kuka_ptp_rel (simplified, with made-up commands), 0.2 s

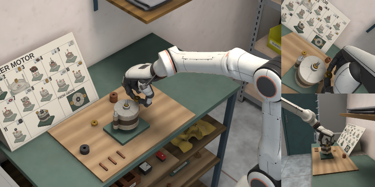R joints 9 5 114 -3 27 -11, 640 -67 123, 1 0 -100, 99 -13 1, 8, tips 23 44 154, 26 84 156, 9 62 103, -14 57 92, -30 56 83. Torso joints 411. Camera -165 944 1325, 46 -59 -67, -78 -63 2

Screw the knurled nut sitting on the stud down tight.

PTP_REL {A1 -2.31, A2 -0.23, A3 0.23, A4 -15.14, A5 1.21, A6 20.80}
GRIP(0.0)
SET_thumb({thumb_x 0.5, thumb_y 5.7, thumb_z -2.5})
SET_index({index_x 1.1, index_y -5.1, index_z -2.8})
SET_middle({middle_x 0.1, middle_y -0.2, middle_z -2.4})
SET_ring({ring_x 0.0, ring_y -0.2, ring_z -1.9})
SET_little({little_x 0.4, little_y 1.1, little_z -2.1})
